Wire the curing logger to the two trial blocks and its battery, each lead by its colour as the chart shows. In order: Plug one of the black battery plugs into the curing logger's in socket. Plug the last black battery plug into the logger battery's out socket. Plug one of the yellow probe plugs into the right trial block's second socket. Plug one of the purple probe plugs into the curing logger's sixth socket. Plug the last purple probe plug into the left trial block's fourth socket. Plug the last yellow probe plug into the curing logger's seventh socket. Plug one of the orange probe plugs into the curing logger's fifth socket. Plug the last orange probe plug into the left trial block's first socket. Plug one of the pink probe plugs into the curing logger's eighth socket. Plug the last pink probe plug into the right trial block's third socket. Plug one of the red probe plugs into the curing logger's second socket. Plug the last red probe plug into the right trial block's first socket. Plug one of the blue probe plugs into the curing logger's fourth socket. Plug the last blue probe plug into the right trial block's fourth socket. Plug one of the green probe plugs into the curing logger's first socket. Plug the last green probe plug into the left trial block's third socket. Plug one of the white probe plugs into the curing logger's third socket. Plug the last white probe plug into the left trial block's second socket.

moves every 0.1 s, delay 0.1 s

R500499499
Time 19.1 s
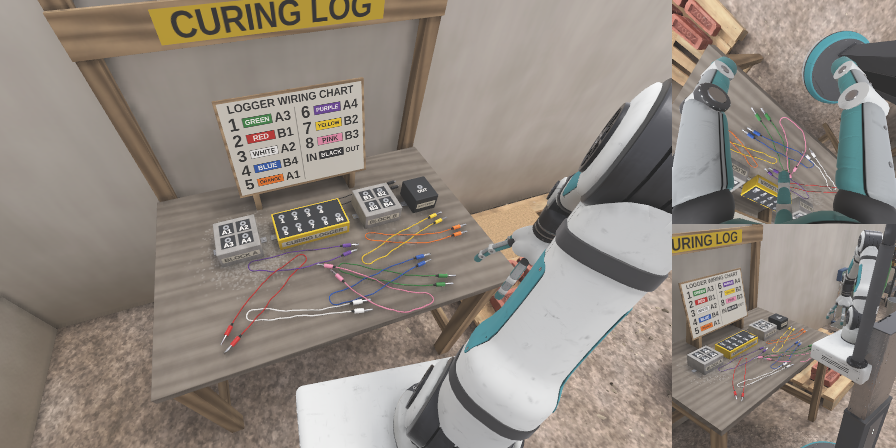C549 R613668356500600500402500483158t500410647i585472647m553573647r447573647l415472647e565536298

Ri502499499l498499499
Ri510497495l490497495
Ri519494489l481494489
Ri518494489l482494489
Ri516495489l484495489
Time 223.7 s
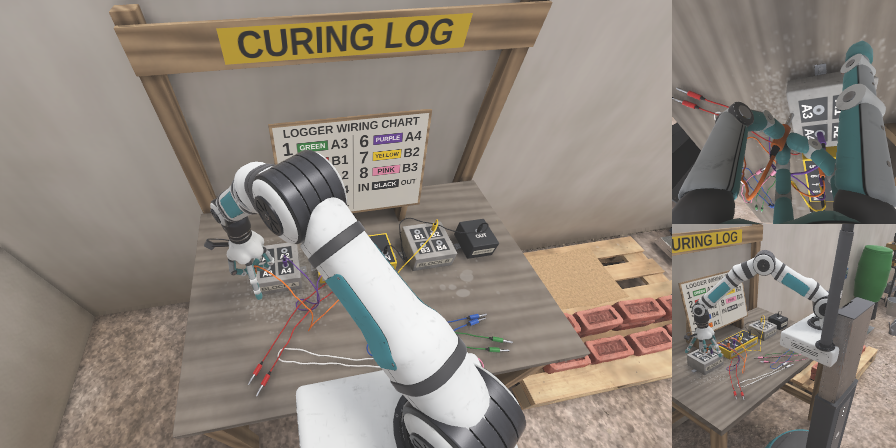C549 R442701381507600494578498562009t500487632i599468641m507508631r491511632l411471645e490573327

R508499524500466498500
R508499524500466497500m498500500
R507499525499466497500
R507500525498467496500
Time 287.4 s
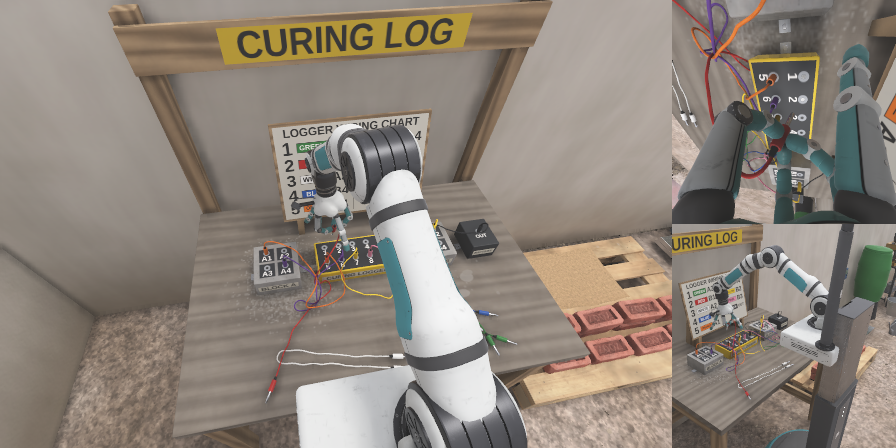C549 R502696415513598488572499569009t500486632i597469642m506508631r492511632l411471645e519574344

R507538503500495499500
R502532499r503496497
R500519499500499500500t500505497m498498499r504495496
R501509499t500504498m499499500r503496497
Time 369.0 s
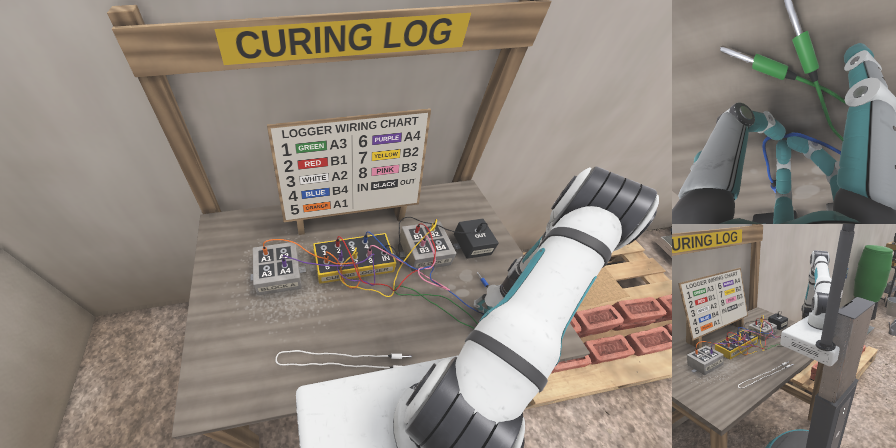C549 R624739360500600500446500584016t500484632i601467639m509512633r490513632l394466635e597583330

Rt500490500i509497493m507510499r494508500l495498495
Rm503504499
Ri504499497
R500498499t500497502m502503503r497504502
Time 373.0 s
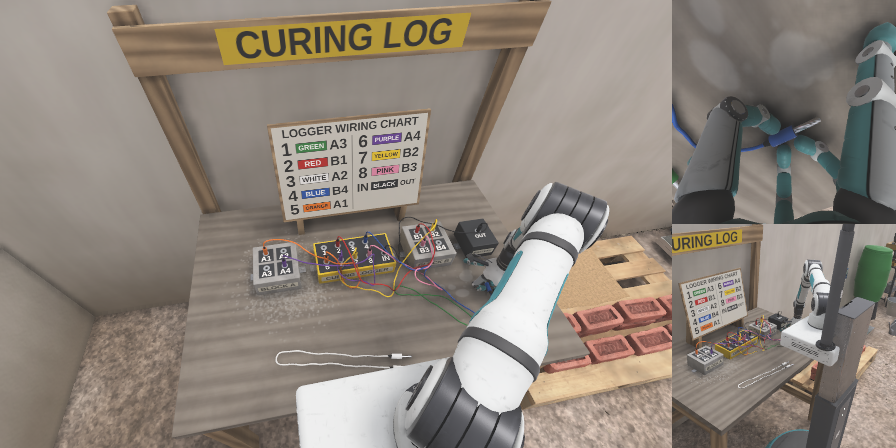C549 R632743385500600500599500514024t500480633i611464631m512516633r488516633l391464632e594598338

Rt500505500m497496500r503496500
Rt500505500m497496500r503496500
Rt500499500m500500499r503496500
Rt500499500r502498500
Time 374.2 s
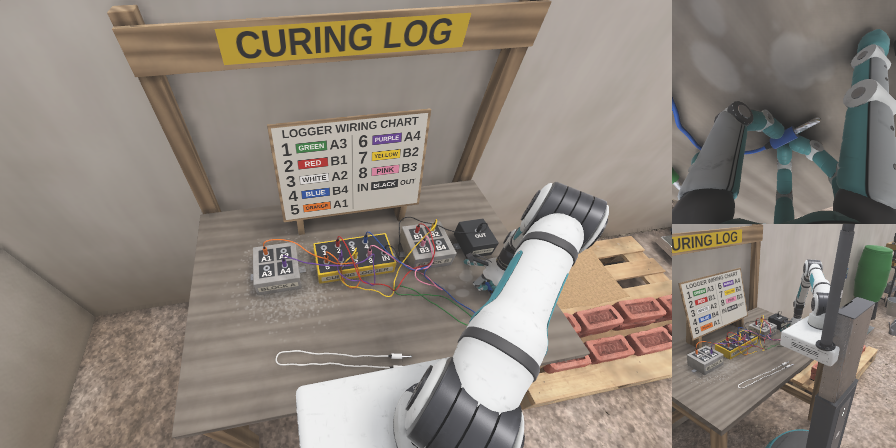C549 R631742386500600500599500514012t500486632i607465635m508512632r493511632l394466635e594598338

R500500499
R500490498
R500477498
R500464499501490499500i495502503r503495497l503501502
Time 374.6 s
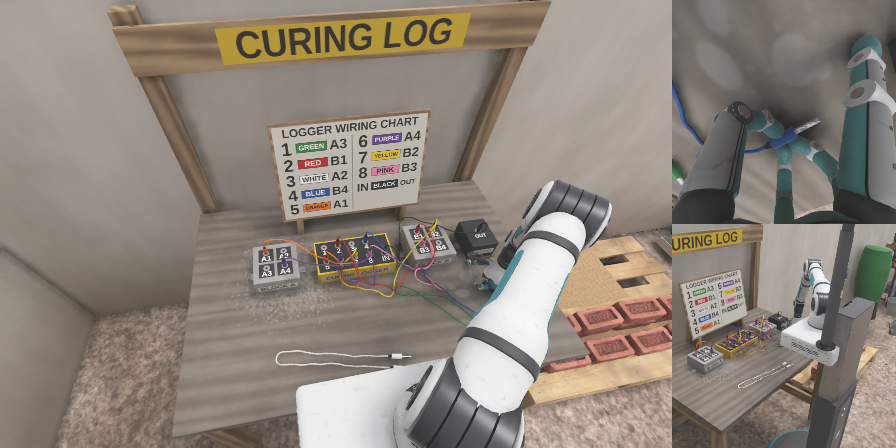C549 R631740385499600499599501514012t500486632i602467638m508512632r493511632l398467639e594596337

R499457499500478499500
R498459500500470498500i496501502
R497466501500465496500i495502503l501500501
R496471504500464493500i494502503l502501501
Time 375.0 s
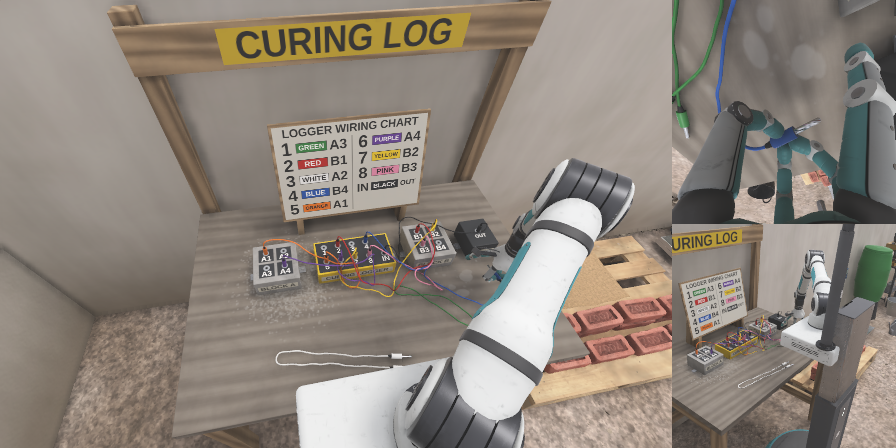C549 R631723386502600501588498547012t500486632i597468641m508512632r493511632l401468640e591583334

R493474507500465490500
R490479511499466487500i496501502
R489484514498467485500i496501502l503501501
R487490518496467484500
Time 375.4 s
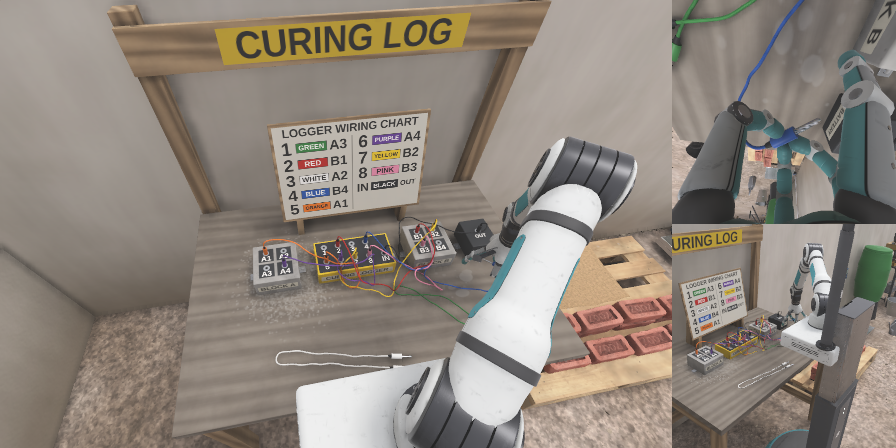C549 R629713390518598505551487585012t500486632i591470644m508512632r493511632l403469642e584573333

R486494520495468483500l504501502
R486497522494469482500l505501502
R485499523492470482500
R485504527492474483500
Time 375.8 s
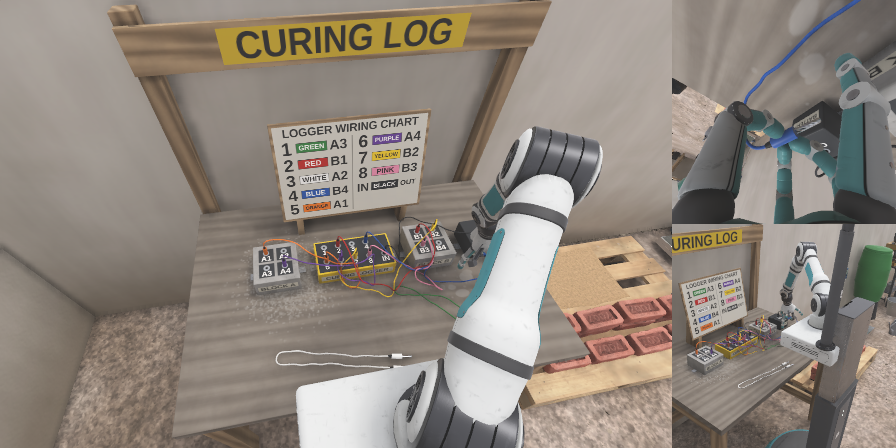C549 R624711399539592510502489599012t500486632i589471645m508512632r493511632l408470644e575571337

R485509532493479485500
R488514529495487491500
R492518523498495496500
R495519513
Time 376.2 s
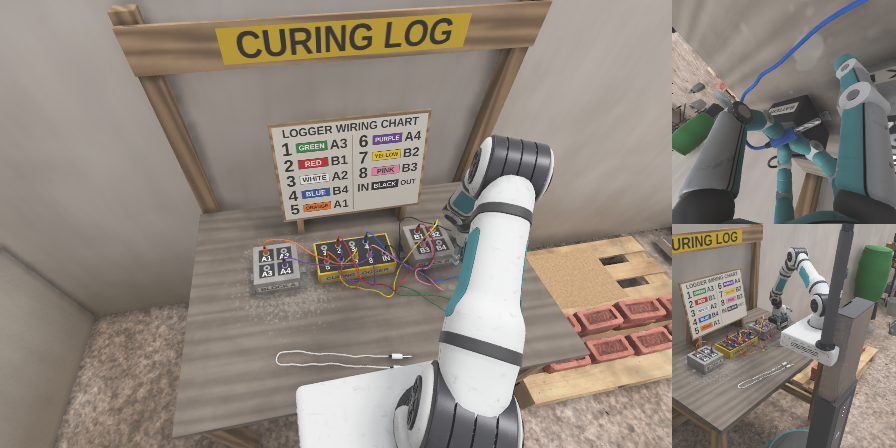C549 R619716412551585513475500597012t500486632i589471645m508512632r493511632l410471644e568579345

R496517504
R494509499500500502500
R491500497500499504500
R491494497499500508500
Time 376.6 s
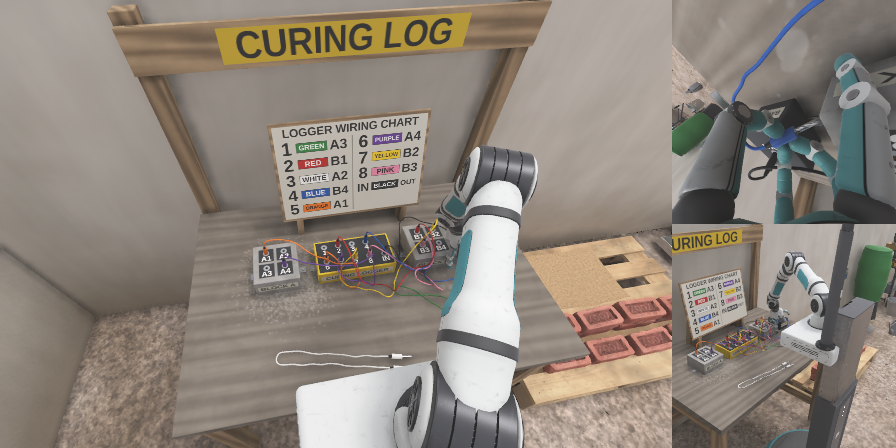C549 R616722414550586513474500597012t500486632i589471645m508512632r493511632l410471644e566586349

R493491496497500511500
R493491497496500514500
R493491497496500516500
R493492497496500516500
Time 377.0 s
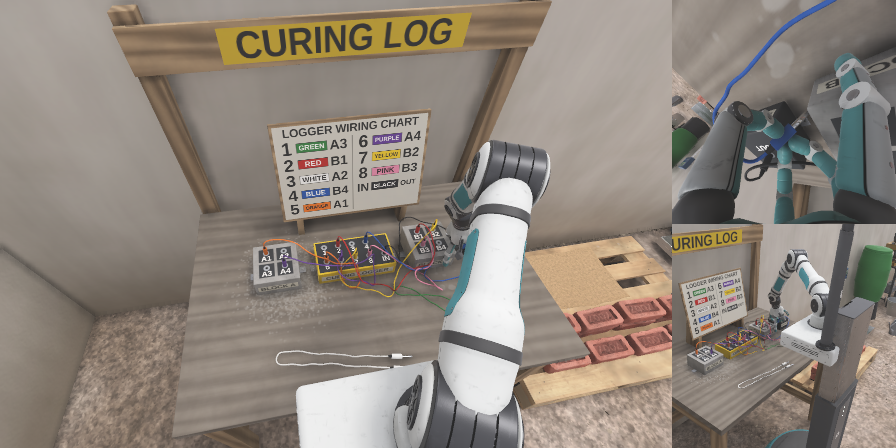C549 R612719413534593509474500597011t500486632i589471645m507512632r493511632l410471644e568582346

R492493497496500516500
R492495498496500514500m498496497l501500501
R494496498497500511500m498497499
R496490498498500507500r503495496
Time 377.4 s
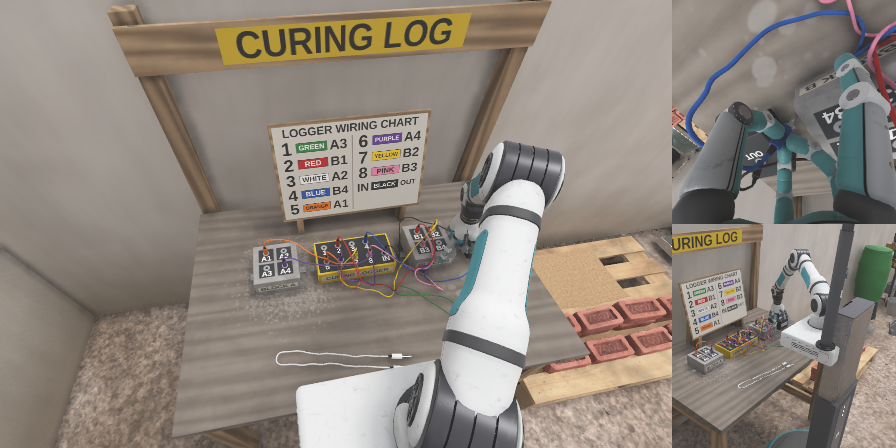C549 R609717413514599504474500597009t500487632i589471645m506508629r493511633l410471645e572582345

R498480499t500506496r504494495
R498468500501498499500
R496460501502495497500m498498499
R484470507502493495500
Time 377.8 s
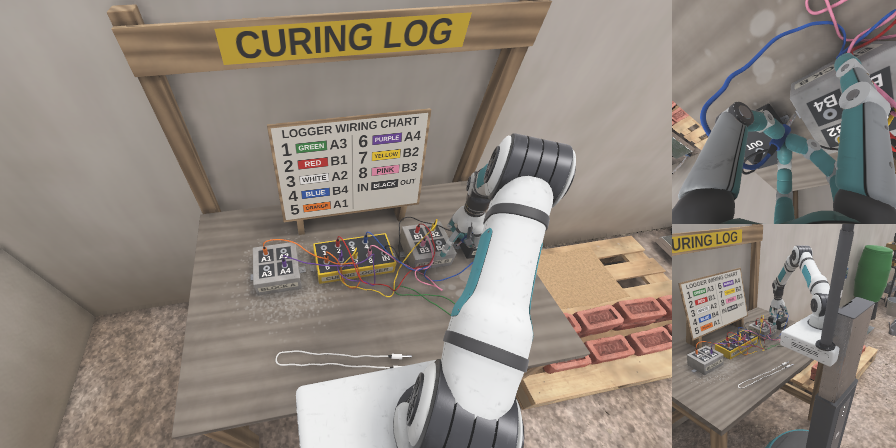C549 R608707413511599504472499596008t500487632i589471645m506508630r493512633l411471645e572577342

R471490513501493494500
R473509512501494496500
R486520506501497498500
R497518500500499499500
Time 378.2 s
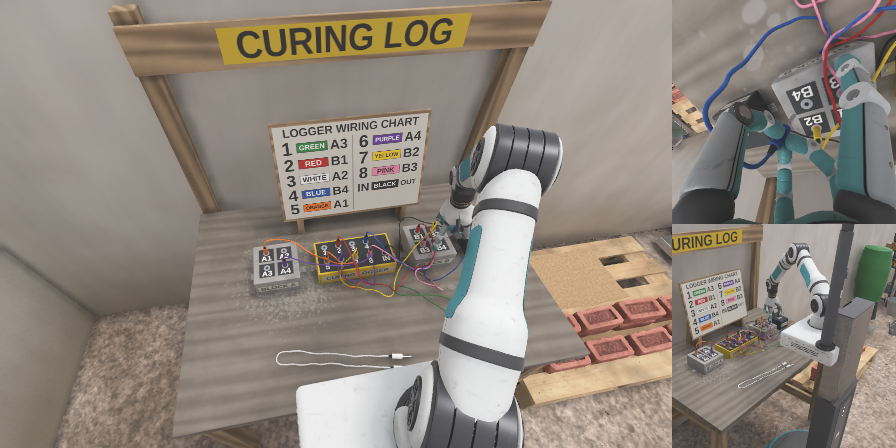C549 R599705418517598507463500593008t500487633i589471645m506508630r493512633l411471645e566572342

R500509499
hold
hold
hold
hold
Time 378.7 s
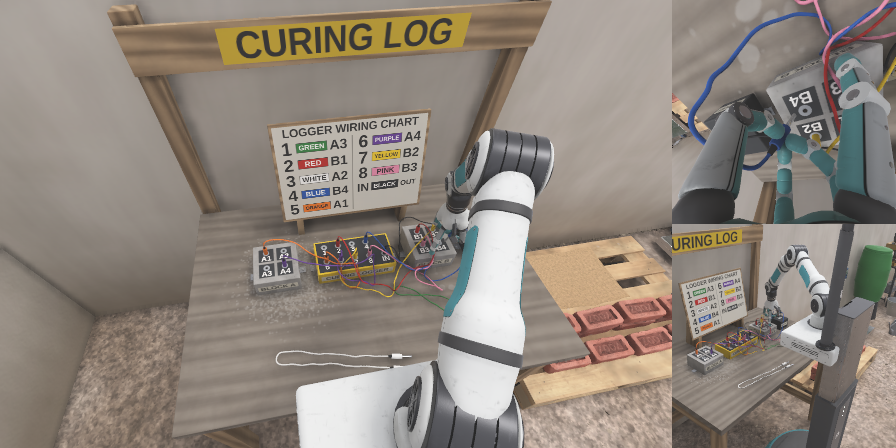C549 R598709418517598507463500593008t500487633i589471645m506508630r493512633l411471645e565576344

hold
R501499499
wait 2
R493506500
R486512502
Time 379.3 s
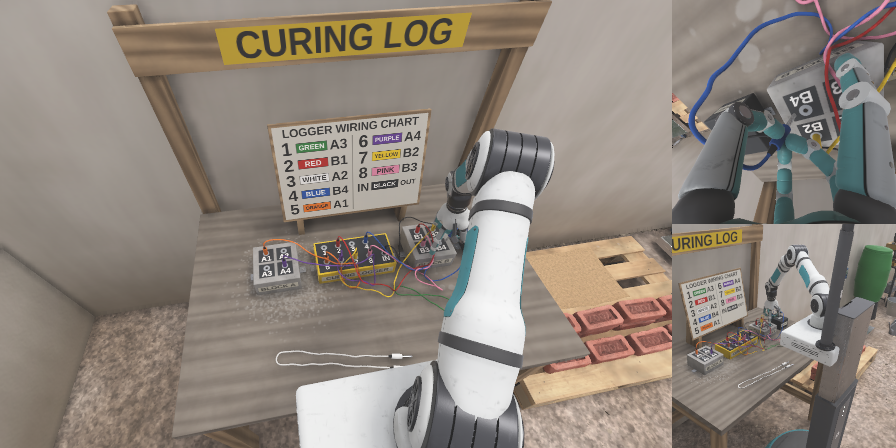C549 R598709418517598507463500593008t500487633i589471645m506508630r493512633l411471645e565576344

R489512503m497499498r505494494
R497508503
R502505503t500507495m498498498r503493495
R501504502
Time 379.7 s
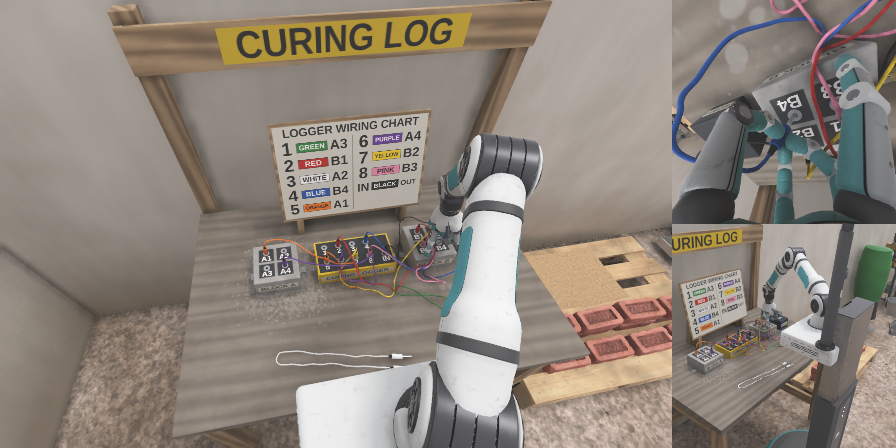C549 R595714419518598507463500593008t500487632i589471645m506508630r493512633l411471645e564579346

R499502500
R497500499500500501500
R495501498499500503500
R493502498499500504500
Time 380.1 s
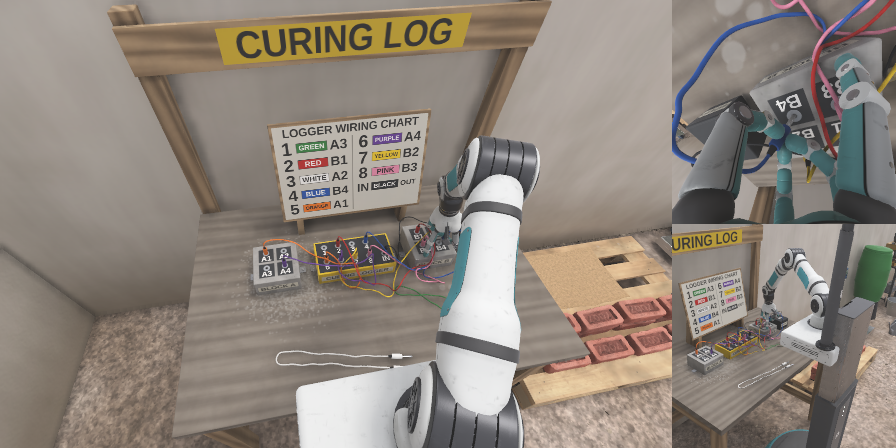C549 R594715420517598507463500593008t500487633i589471645m506508630r492512633l411471645e564581347

R493503498499500503500
R494503498499500503500
hold
R499501499
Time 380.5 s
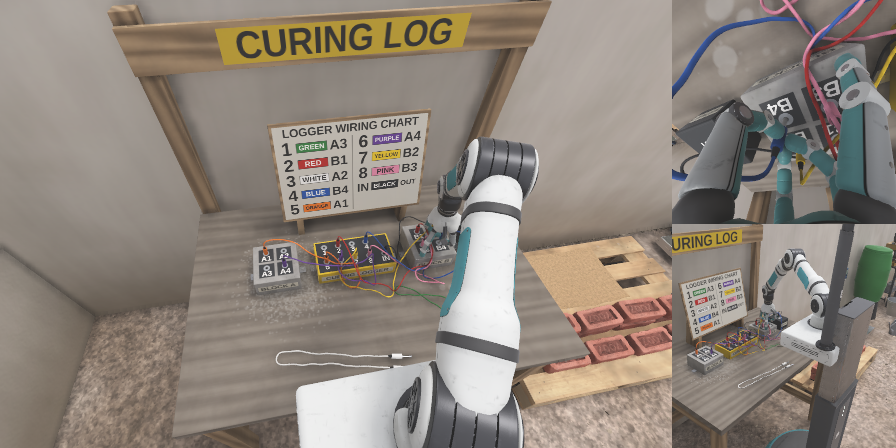C549 R592716420512599505463500593008t500487633i589471645m505507630r492512633l411471645e564581348

hold
hold
R500503499499500502500
R500505499498500504500t500511492i502499499m497496496r506490492l498500499
R500506499498500505500t500514488m495493493r508488489
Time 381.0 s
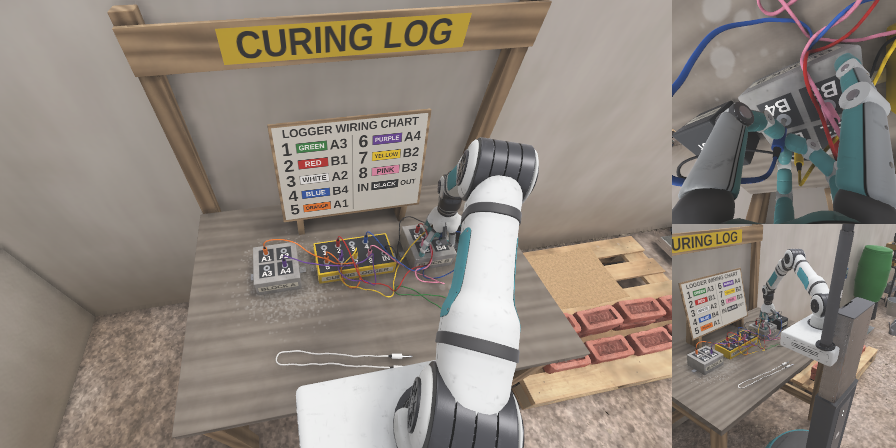C549 R592717420511599505463500593008t500487633i589471645m505507630r492512633l411471645e565582348

R501506499498500504500
R502503499499500503500t500509492i506498497m497496496r505491492l494498497
R502499499t500501497i513496492m501503500r500497497l487496492
R503492499499500502500t500495500i518494488m504507503r497502500l487496492
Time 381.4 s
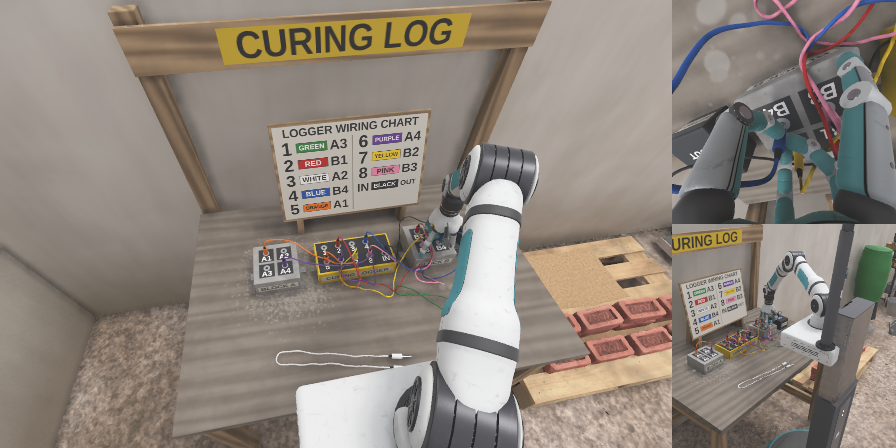C549 R592718420505600502463500593008t500488632i592470644m506507630r493512633l408470644e566585348

R504485500499500503500t500494501i517495487m505508503r496503500l487496491
R503482500499500503500t500494501m505508503r496503500l489496491
R500484499499500502500m503506502l491497493
R499490499t500499500m501502501r499500500
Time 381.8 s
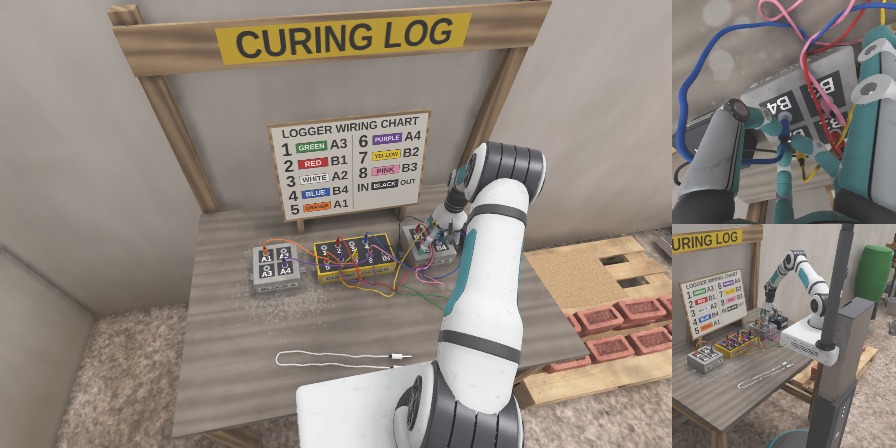C549 R593714420501600501463500593020t500482633i610464631m511514632r490515632l393465634e567583347

Rt500501500m499499500
hold
Rt500502500m499498499r501499500
Rt500505500m497496499r503497500
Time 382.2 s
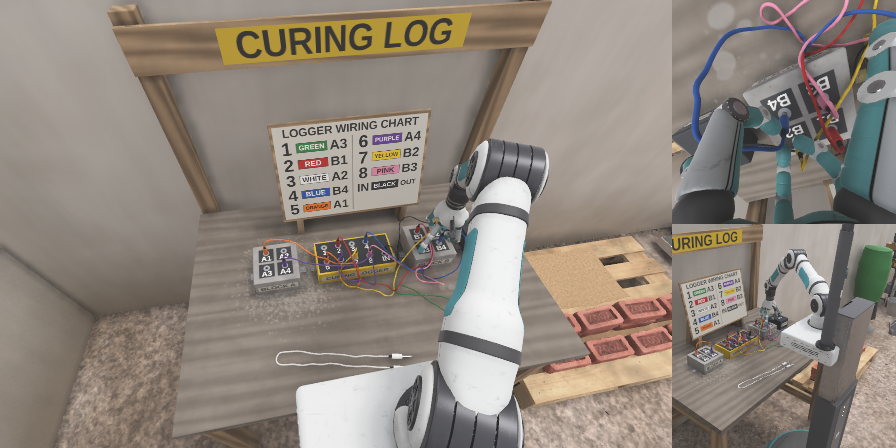C549 R592711420500600500463500593022t500481633i612464629m511516633r489515632l387463629e567582346

Rt500505500m497496500r503497500
Rt500505500m497496500r503496500
Rt500505500m497496500r503496500
Rt500505500m497496500r503496500
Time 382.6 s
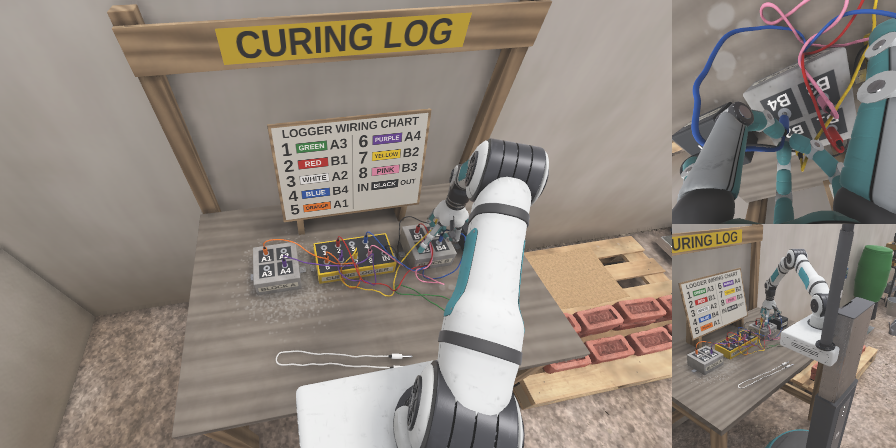C549 R592711420500600500463500593011t500487633i612464629m508511633r492511633l387463629e567582346

Rt500505500m497496500r503496500
Rt500505500m497496500r503496500
Rt500503500m496495501r504495500
R500503499t500503497m497497497r503497497
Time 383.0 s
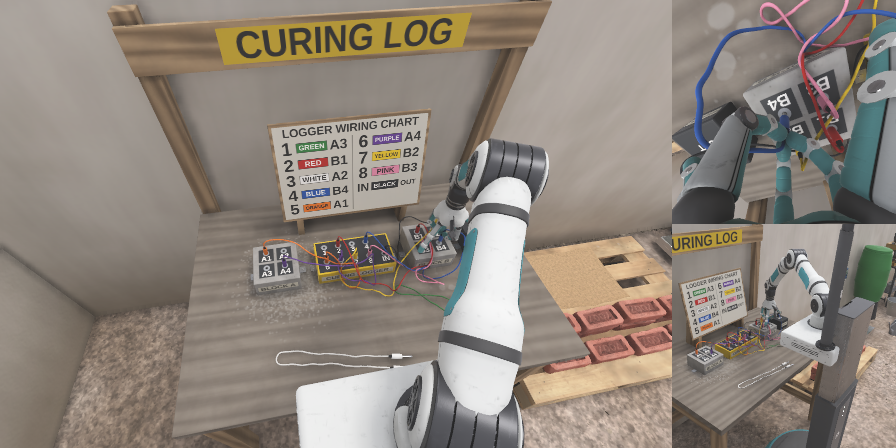C549 R592711420500600500463500593003t500492634i612464629m506508634r494508634l387463629e567582346

R500508498t500505496i498501502m496496496r504496496l503501502
R500510498t500506496i497501503m496496495r504496496l504501503
R500512498t500507496i496501503r504495496l505502504
R500514498i496501504m495495496
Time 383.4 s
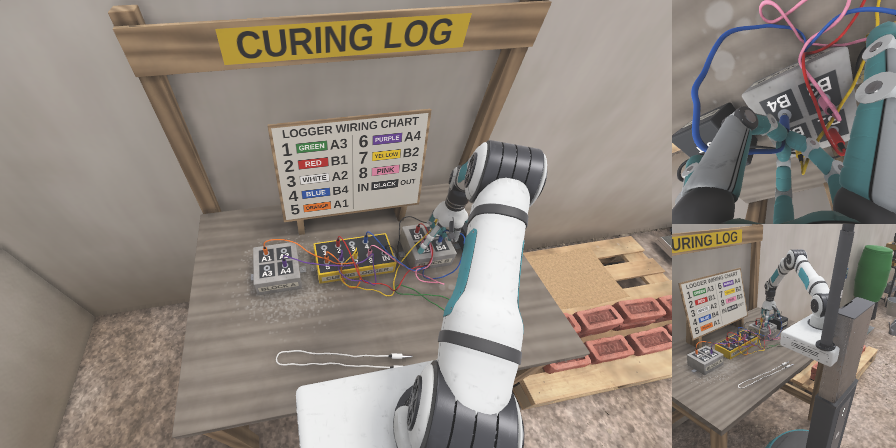C549 R593713420501600501463500593002t500492633i611464631m506507634r494507633l391464632e568583347

R500514499t500508495i495501504m495494495l503501503
R500513499i495502504m494494495r505494495l503501503
R500515499t500509494i496501503m494494494l504501503
R500515499i496501503m494493494r505493495l505501504
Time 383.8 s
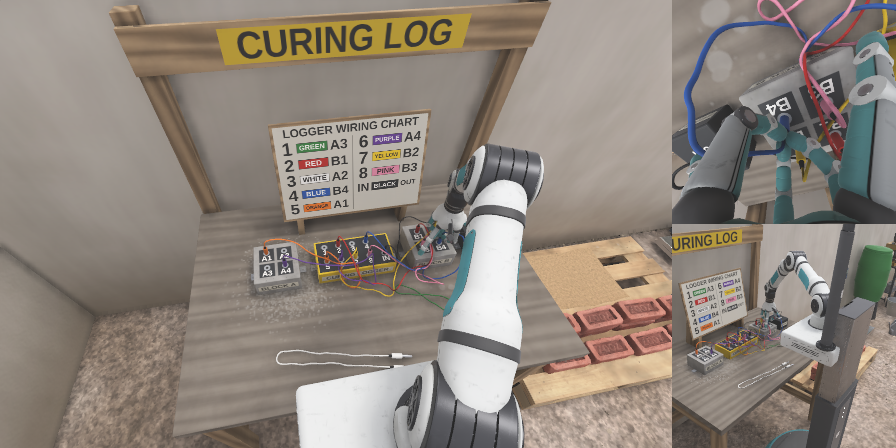C549 R593715421501600501463499593002t500492633i605466635m506507633r494507633l393466634e568585349

Rt500511493i496501503m493492494l504501503
R500512498r506492494l504501503
hold
R500511499t500512492i498501501m492491493l501500501
R500507499t500507495i502500499m495495495r504495496l497499498
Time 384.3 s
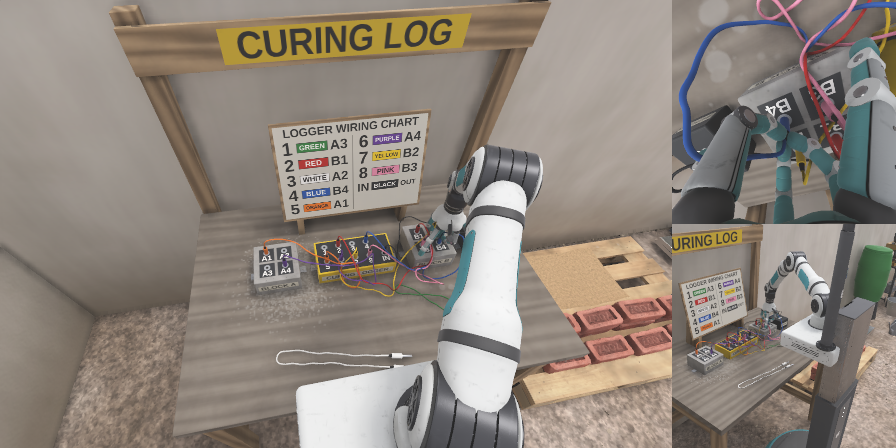C549 R593716421501600501463499593003t500491633i601467639m507508633r494508633l399467639e568586349

R500502499t500497498i508497494m500502498r499502498l492497493
R500499499t500491499i512496491m504507499r495507499l489497491
R500494499t500489500i509497492m505508500r494508500
R500481498m505507501
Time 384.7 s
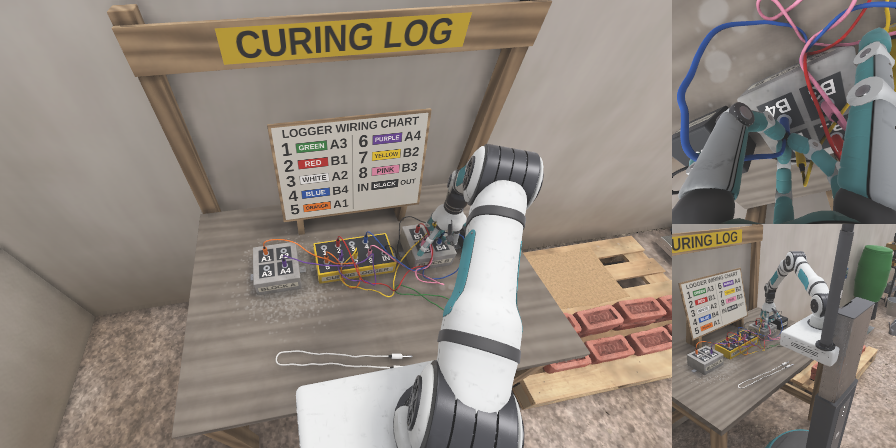C549 R592716420500600500463500593012t500486632i610464632m508511632r492511631l391464632e568585348

R500468498t500499501i503499497m501502501r499502501l498499498
R500456498t500498500i502499498m502503500r499502500
R502451494500498500500t500495500m503504500r497505500
R507461478499492500500t500491500i504499496m505507500r495507500
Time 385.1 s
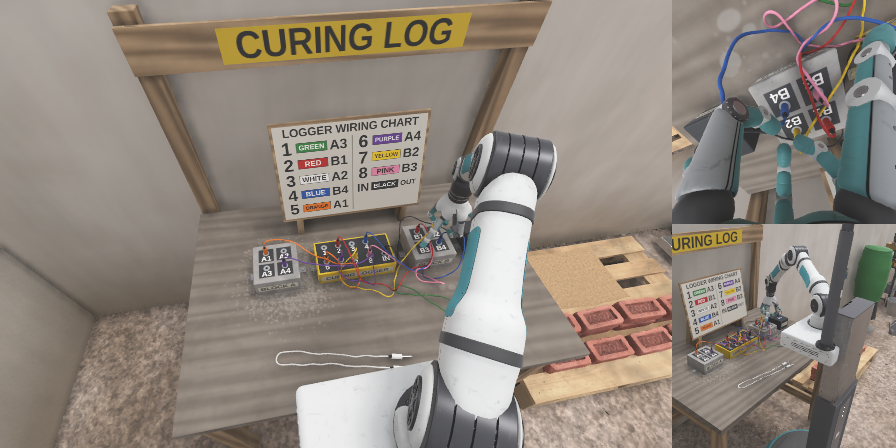C549 R593701420501600501463500593023t500480633i610464632m512516633r489516632l387463629e567577344

R513477461499484501500t500490500m506508500r493509500
R518493451500478501500t500489503m507509503r493509503
R520504447500475500500t500492504m506508505r494508505
R519509445500472500500r496505505
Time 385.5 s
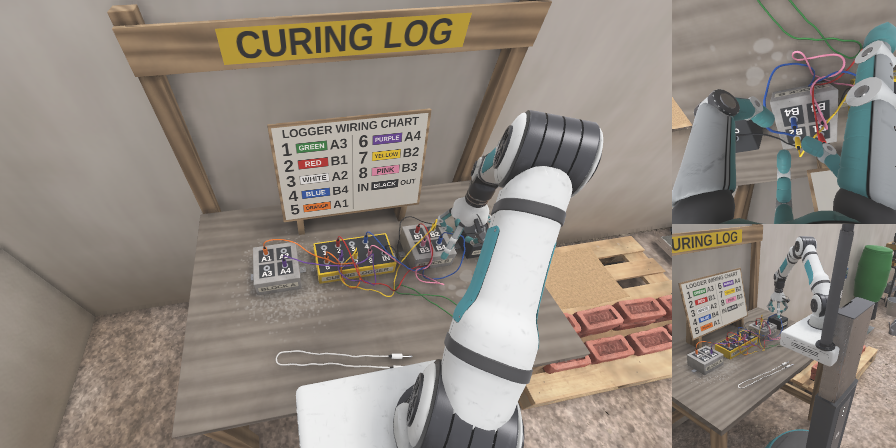C549 R599693403500600501440499580048t500468634i611464631m519525634r481526634l387463629e568563334

R519510445499469500500t500498502r498503503
R519510445499468499500
R519510445500467499500
R519509445500466500500
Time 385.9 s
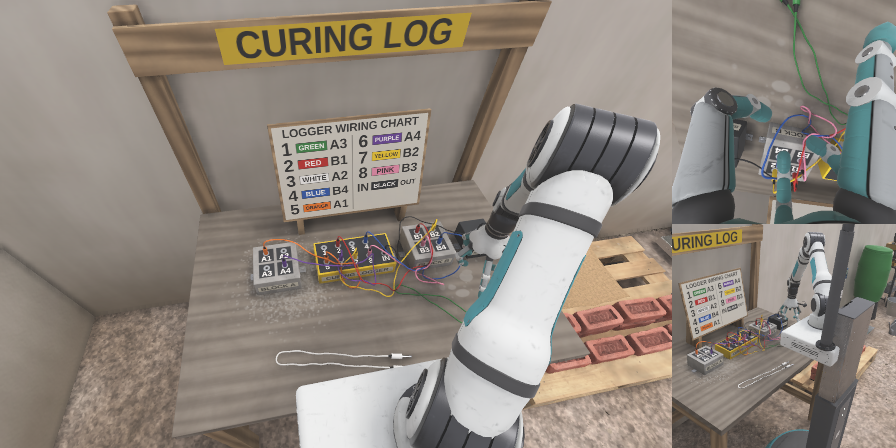C549 R607698379500600500410500544056t500465637i611464631m521529637r479529638l387463629e573556325

R519509445499467500500t500499500
R519509445499468500500
R519511446500469500500
R517520451500472499500
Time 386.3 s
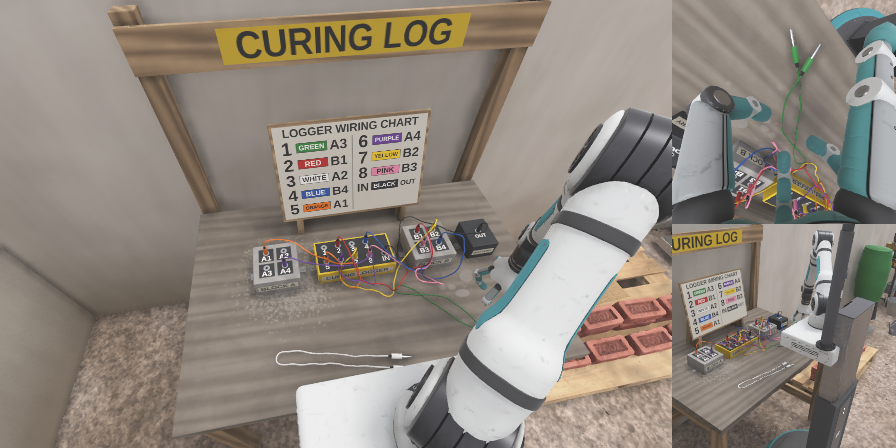C549 R615703356499600500400499497057t500464637i611464631m521529637r479529638l387463629e580553317

R513531460500476499500
R507541477499481500500
R503543492499487500500
R500529499500493499500
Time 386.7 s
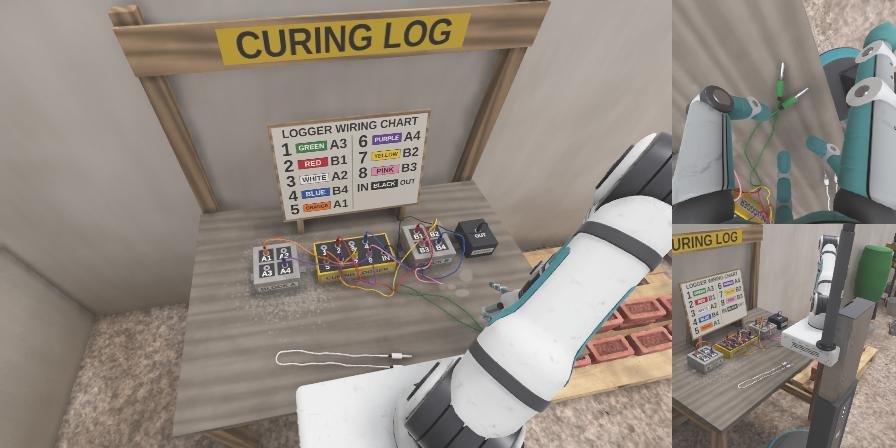C549 R620717342499600500407499464057t500464637i611464631m521529637r479529638l387463629e590559315

R499511500
hold
R499499499500500500500
hold
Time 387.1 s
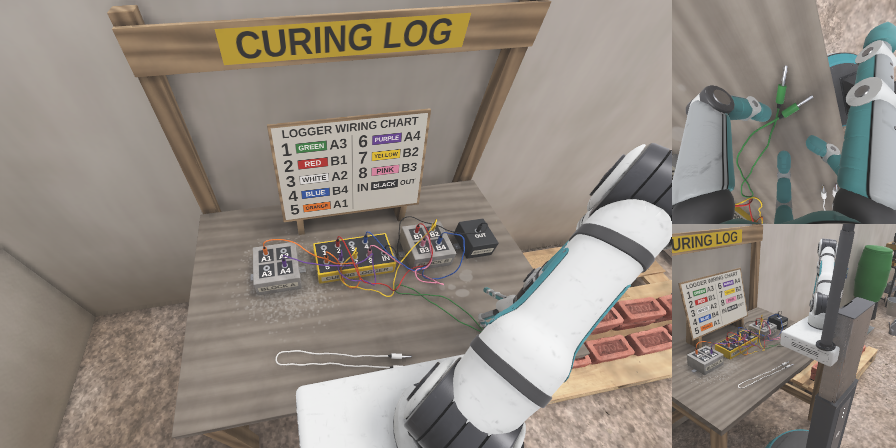C549 R620723342500600500408500461057t500464637i611464631m521529637r479529638l387463629e594565318

hold
R495511490500499500500
R491522481
R491527479500499500500
R492526482
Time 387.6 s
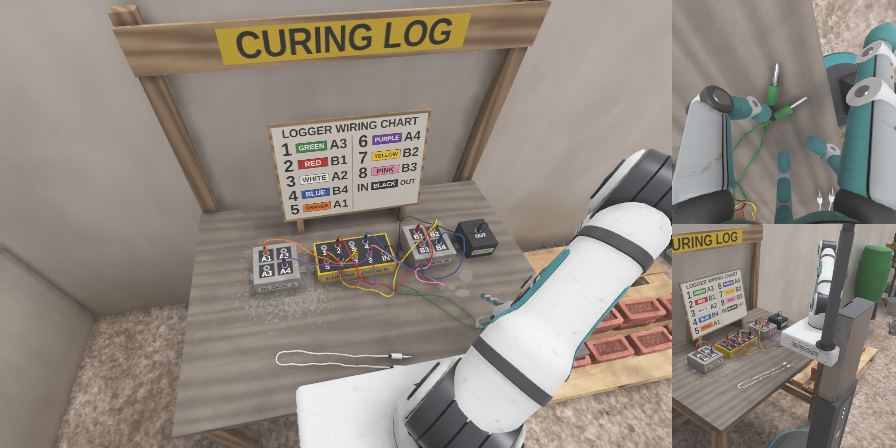C549 R618728338499600500408499460057t500464637i611464631m521529637r479529638l387463629e596568318

R494523487
R496519492
R498513497
R500508500
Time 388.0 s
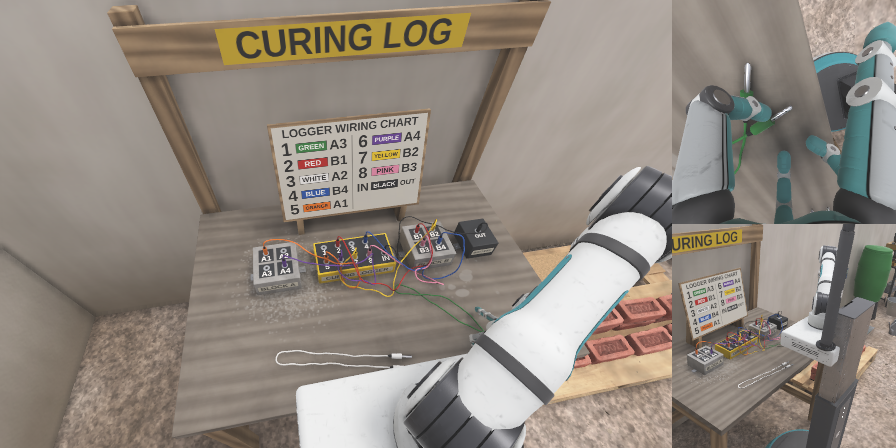C549 R616738332499600500409499459057t500464637i611464631m521529637r479529638l387463629e601576320

R503503505
R505500509
R506499512
R507499512
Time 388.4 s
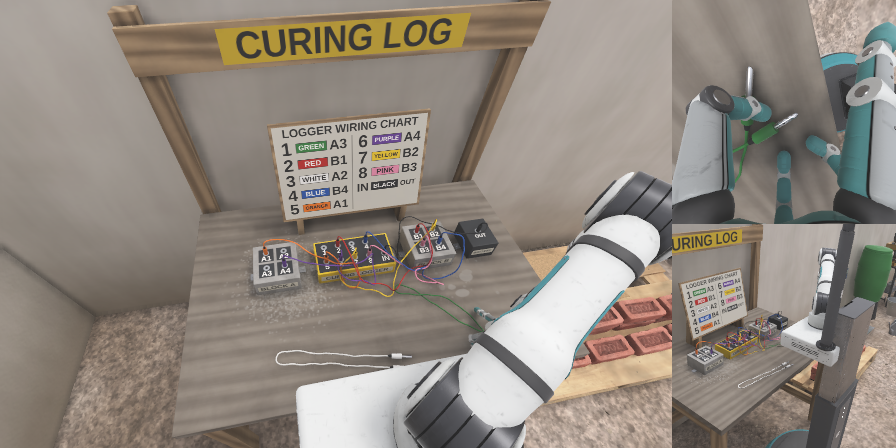C549 R617741334499600500409499459057t500464637i611464631m521529637r479529638l387463629e602578321

R507499512t500500501
R505499511t500502499i502499498m499499498r501499498
R497501503t500505495m497496495r503496495
R490502496t500508495m495493495r505493495
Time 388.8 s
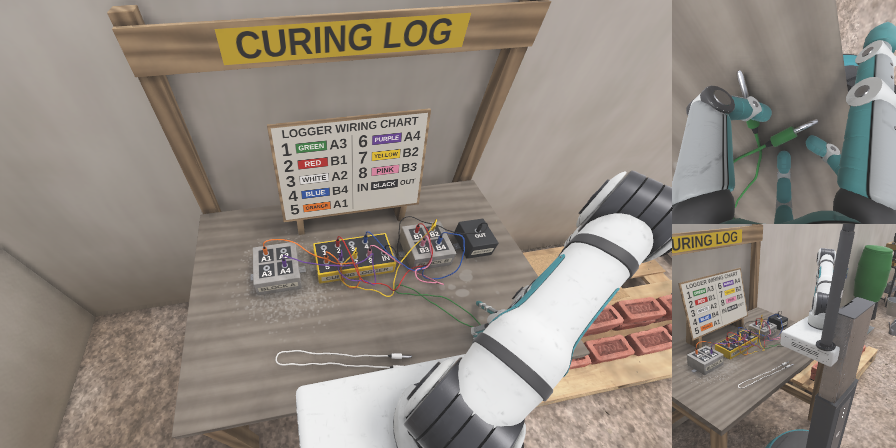C549 R620740339500600500409500459057t500464638i611464631m521529637r479529638l387463629e601579323

R491503495t500510497m494492497r506492497
R496504498m494491499r506491499
R499504499m497496500r503496500
Rt500502500m497496500r503496500
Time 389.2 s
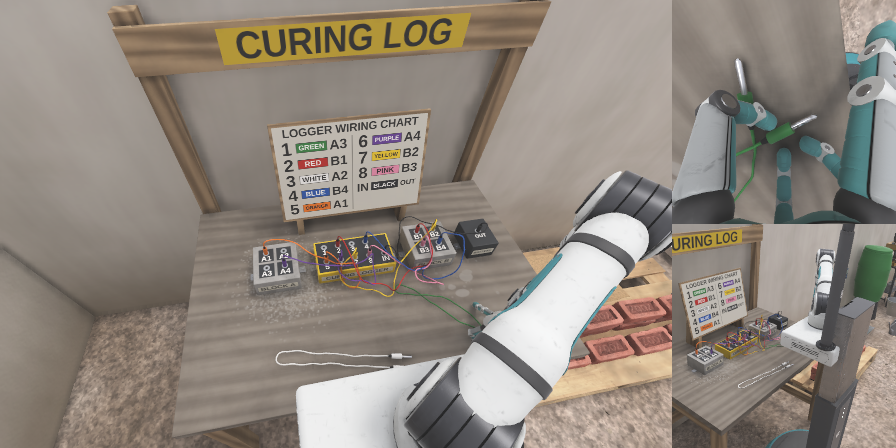C549 R618742339500600500409500459035t500475633i612464630m515520633r485521633l387463629e601580324

Rt500503500m497497500r503496500
Rt500501500m499500500r500500499
Rt500504498i500500499m499498498r501498498l501501501
Rt500506497i497501503m497496497r503497497l504502504
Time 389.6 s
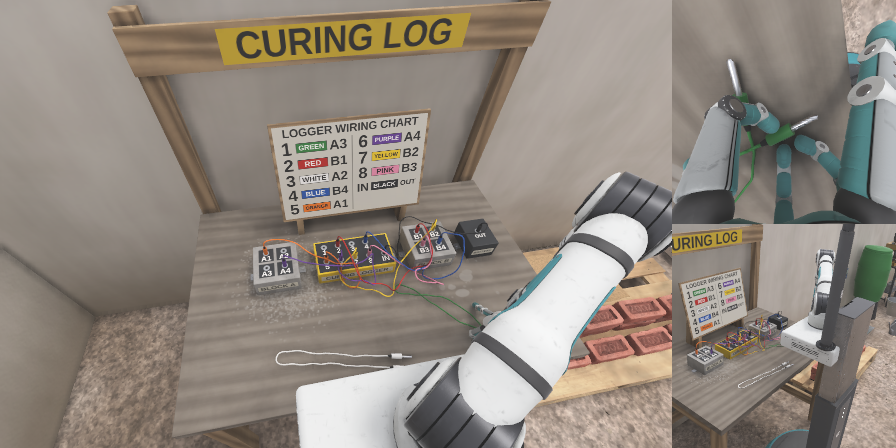C549 R618743339500600500409500459026t500478632i612464630m512517633r488517633l387463629e601581324

Rt500507496i494502505m497495497r504495497l507502506
Ri494502505l508502506
Rt500503499i494502505m498497499r502497499l507502506
R499500499i494502505
